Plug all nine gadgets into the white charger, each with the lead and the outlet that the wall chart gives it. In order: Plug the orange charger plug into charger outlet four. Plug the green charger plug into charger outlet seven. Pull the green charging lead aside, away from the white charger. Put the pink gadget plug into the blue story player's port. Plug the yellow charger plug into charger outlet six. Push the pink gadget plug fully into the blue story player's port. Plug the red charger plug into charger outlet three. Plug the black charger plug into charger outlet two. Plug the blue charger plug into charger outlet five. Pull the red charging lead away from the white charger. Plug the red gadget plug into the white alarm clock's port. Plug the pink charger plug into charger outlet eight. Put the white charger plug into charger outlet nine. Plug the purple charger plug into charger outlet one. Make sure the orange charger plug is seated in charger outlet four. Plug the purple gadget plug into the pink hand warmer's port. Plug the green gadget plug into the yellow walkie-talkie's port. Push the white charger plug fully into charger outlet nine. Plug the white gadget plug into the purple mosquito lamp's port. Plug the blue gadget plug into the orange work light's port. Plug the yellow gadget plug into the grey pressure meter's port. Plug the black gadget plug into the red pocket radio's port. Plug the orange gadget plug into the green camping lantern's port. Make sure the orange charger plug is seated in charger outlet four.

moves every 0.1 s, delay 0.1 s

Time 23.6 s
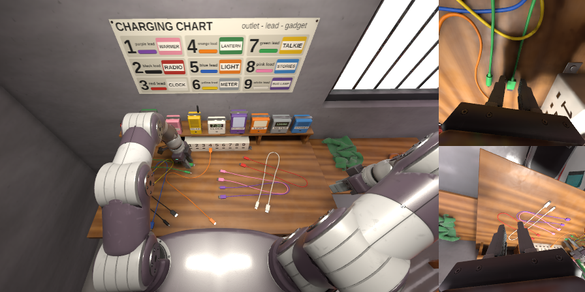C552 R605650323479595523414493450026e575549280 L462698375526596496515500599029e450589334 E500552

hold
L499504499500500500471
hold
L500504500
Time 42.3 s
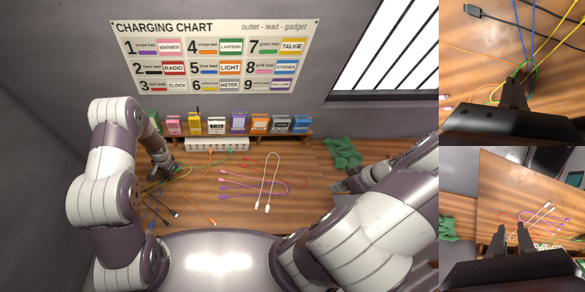C552 R605651323479595523414493450026e576549281 L442686351500600500409501541002e445567321 E500552

L481499503500482500500
L481499503500482500500
L481499504500482501500
L481499504500482501500
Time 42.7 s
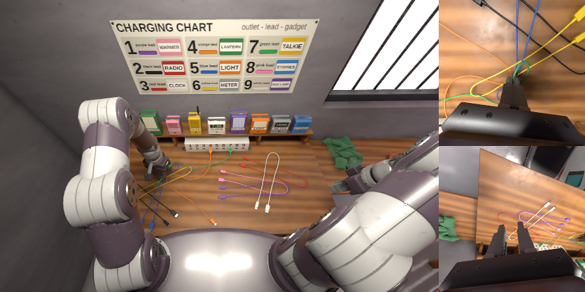C552 R605651323479595523413493450026e576549281 L434686353501600499401501514002e440568321 E500552

L481500504500481500500
L481500504501481500500
L481500503501482500500
L481501503500482500500
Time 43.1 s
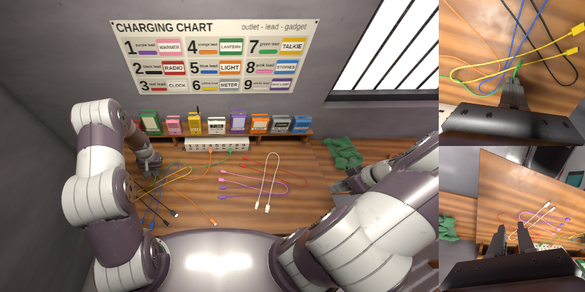C552 R605651323479595523414493450026e576549281 L425686355501600500401500484002e435570321 E500552

L481501504500482500500
L481501504500482501500
L481502503500482501500
L482501504501482500500
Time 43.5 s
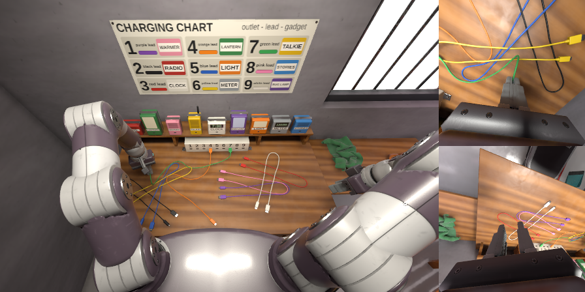C552 R605651323479595523414493450026e576549281 L417687357500600499409500457002e430572322 E500552

L482501504501482500500
L481501504500482500500
L481502503500482500500
L481503503500482500500
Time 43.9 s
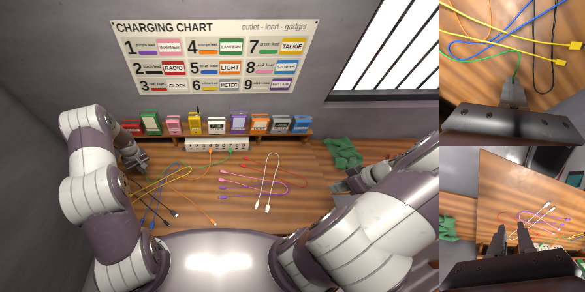C552 R605651323479595523413493450026e576549281 L409688359501600499425500434002e425576322 E500552

L481504504500482501500
L479510505501483501500
L478516505501484500500
L482519504501487500500
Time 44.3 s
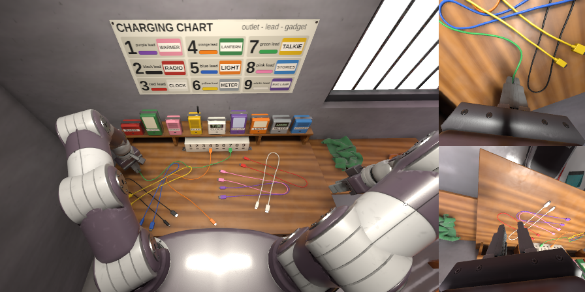C552 R605651323479595523413493450026e576549281 L400692361501600500446500416002e419582323 E500552

L487518502501491501500
L493513500
L498507499500499500515
hold
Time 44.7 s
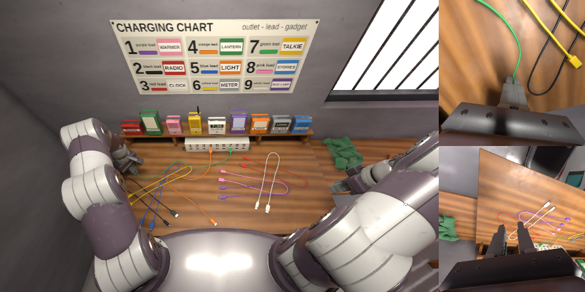C552 R605651323479595523413493450026e576549280 L395699362500600500456500410004e417588324 E500552

hold
hold
hold
hold
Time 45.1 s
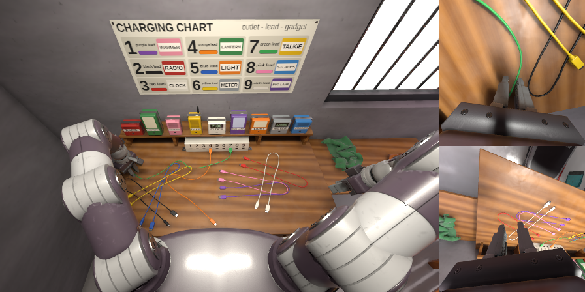C552 R605651323479595523413493450026e576549281 L395699362501600500456500410017e417589324 E500552

hold
hold
L501500499
hold
L501499499
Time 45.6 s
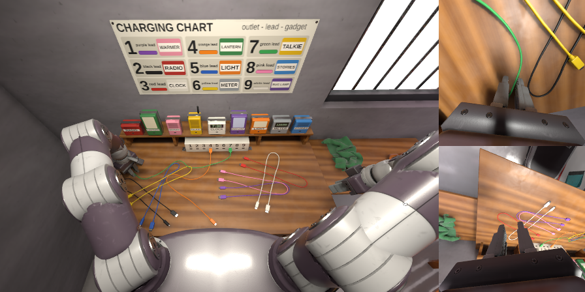C552 R605651323479595523413493450026e576549281 L395699362501600500456500410017e417589324 E500552

hold
hold
L500495499
L500489499500501500503
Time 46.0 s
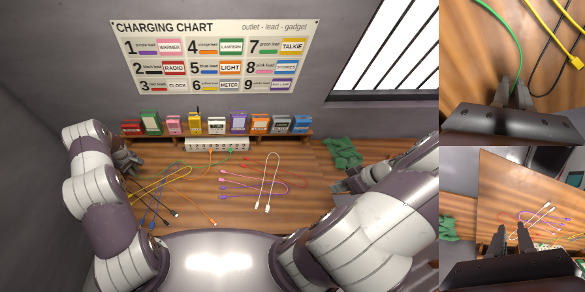C552 R605651323479595523413493450026e576549281 L395699362500600500456500410017e417588324 E500552

L500482497500503501500
L500478494501506501503
L501478490502510501500
L501480487502514502500
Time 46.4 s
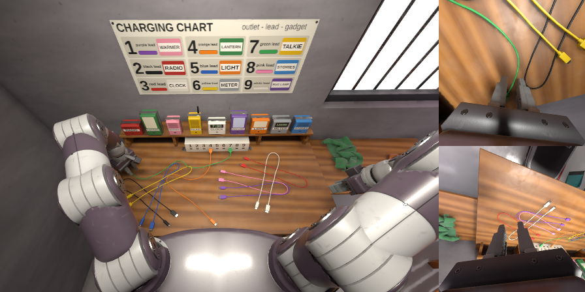C552 R605651323479595523413493450026e576549281 L395690360499600502447501415023e419580321 E500552

L500481485502517503500
L500482484502518502500
L500483484503518502500
L500483484503518502500
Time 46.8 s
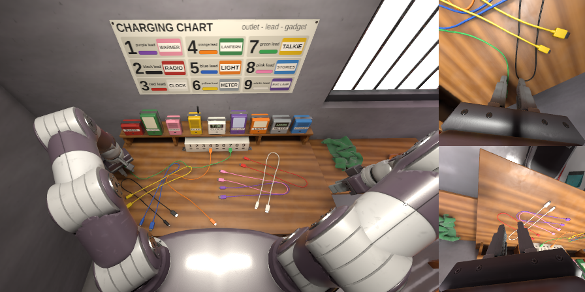C552 R605651323479595523413493450026e576549281 L396682353496600507426502432023e420570314 E500552

L500482484503517502500
L501483484502517501500
L500483484502518501500
L500482484503518501500
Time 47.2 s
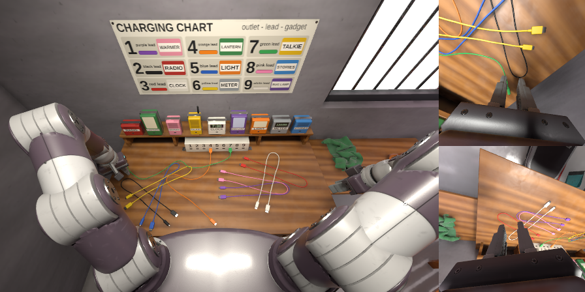C552 R605651323479595523413493450026e576549281 L396675347497599513411503455023e421562307 E500552

L500483483503517501500
L500483483503518501500
L500483484503518500500
L500483484503518500500
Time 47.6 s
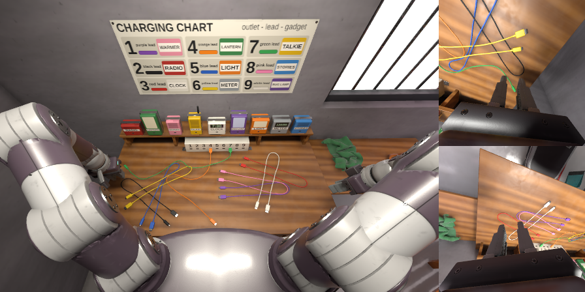C552 R605651323479595523413493450026e576549281 L396668340499598518403503478023e422557300 E500552

L501484482503518499500
L501484483503518499500
L501485483503518499500
L501485482503518499500
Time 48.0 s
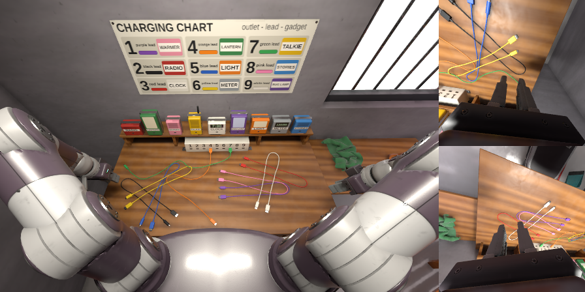C552 R605651323479595523413493450026e576549281 L397660332507597523401505509023e424551290 E500552

L501485482503518499500
L500485482503518498500
L500486483502517498500
L500487485502516498500
